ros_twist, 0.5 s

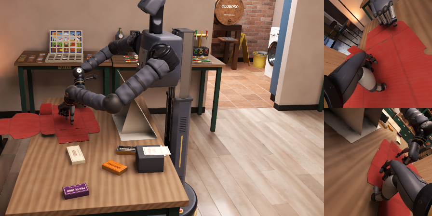R 387 -304 15, 0 8 -100, 1 100 8, 29, tips 16 16 107, 16 78 108, 6 44 75, -10 40 66, -21 39 60. L 499 -109 16, 0 0 -100, -24 97 0, 47, tips 14 -5 123, 15 -90 124, 6 -44 74, -10 -40 66, -21 -39 59. Base. Camera 678 1772 790, -34 -87 -35, -94 35 5

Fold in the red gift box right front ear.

right_twist: {linear: {x: 0.002, y: 0.001, z: -0.014}, angular: {x: 0.00, y: 0.00, z: 0.00}}
right_gripper: {position: 0.030}
right_thumb: {thumb_x: 0.000, thumb_y: 0.000, thumb_z: 0.000}
right_index: {index_x: 0.000, index_y: 0.000, index_z: 0.000}
right_middle: {middle_x: 0.000, middle_y: 0.000, middle_z: 0.000}
right_ring: {ring_x: 0.000, ring_y: 0.000, ring_z: 0.000}
right_little: {little_x: 0.000, little_y: 0.000, little_z: 0.000}
left_twist: {linear: {x: 0.000, y: 0.001, z: 0.002}, angular: {x: 0.00, y: 0.00, z: 0.00}}
left_gripper: {position: 0.032}
left_thumb: {thumb_x: 0.002, thumb_y: -0.006, thumb_z: -0.001}
left_index: {index_x: 0.000, index_y: 0.003, index_z: 0.002}
left_middle: {middle_x: 0.000, middle_y: 0.000, middle_z: 0.000}
left_ring: {ring_x: 0.000, ring_y: 0.000, ring_z: 0.000}
left_little: {little_x: 0.000, little_y: 0.000, little_z: 0.000}
cmd_vel: {linear: {x: 0.000, y: 0.000}, angular: {z: 0.000}}
